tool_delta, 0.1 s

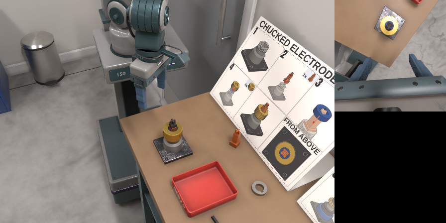R -42 526 586, -1 100 0, -50 0 -87, 82. Base. Camera 712, 0 71 70, 100 1 0

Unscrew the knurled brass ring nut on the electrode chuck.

R546499518500501542500 B500500500
